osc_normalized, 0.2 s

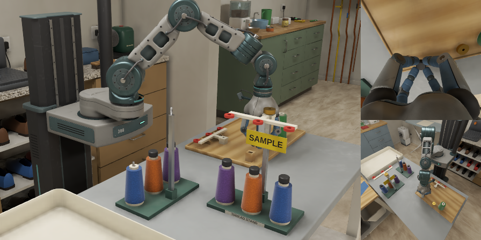R 586 207 872, 2 0 -100, 88 47 2, 20, tips 0 -18 157, 19 0 157, 0 21 157, -20 0 157. Base. Camera 1130 -1015 1398, -55 77 -33, 81 58 1

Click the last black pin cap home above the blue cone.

[-0.048, -0.170, 0.181, 0.027, -0.093, 0.101, 0.94, 0.000, 0.000, 0.000, 0.000, 0.000, 0.000, 0.000, 0.000, 0.000, 0.000, 0.000, 0.000, 0.000, 0.000, 0.000]
